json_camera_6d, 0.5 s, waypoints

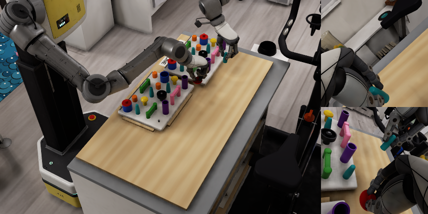R 159 -127 1849, 5 69 72, 92 -31 23, 6, tips 17 40 134, 25 64 134, 7 61 135, -11 44 63. L 286 -226 1864, 5 69 72, -76 -44 47, 9, tips 16 -36 134, 25 -60 136, 7 -61 135, -11 -47 60. Base. Camera 2190, -5 -69 -72
{"right": {"position": [0.159, -0.127, 1.849], "rotation": [-0.382, -0.653, 0.654, 0.923, -0.311, 0.229], "gripper": 0.006, "thumb": [0.017, 0.040, 0.134], "index": [0.025, 0.064, 0.134], "middle": [0.007, 0.061, 0.135], "ring": [-0.011, 0.044, 0.063]}, "left": {"position": [0.286, -0.226, 1.864], "rotation": [-0.643, 0.575, -0.506, -0.764, -0.441, 0.471], "gripper": 0.009, "thumb": [0.016, -0.036, 0.134], "index": [0.025, -0.060, 0.136], "middle": [0.007, -0.061, 0.135], "ring": [-0.011, -0.047, 0.060]}, "base": [0.000, 0.000, 0.000]}

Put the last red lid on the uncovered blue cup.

{"right": {"position": [0.059, -0.182, 1.864], "rotation": [-0.418, -0.649, 0.636, 0.908, -0.331, 0.259], "gripper": 0.000, "thumb": [0.016, 0.052, 0.130], "index": [0.025, 0.060, 0.133], "middle": [0.006, 0.052, 0.131], "ring": [-0.011, 0.046, 0.060]}, "left": {"position": [0.286, -0.226, 1.864], "rotation": [-0.643, 0.575, -0.506, -0.765, -0.441, 0.470], "gripper": 0.000, "thumb": [0.016, -0.049, 0.130], "index": [0.023, -0.049, 0.132], "middle": [0.007, -0.060, 0.135], "ring": [-0.011, -0.046, 0.060]}, "base": [0.000, 0.000, 0.000]}
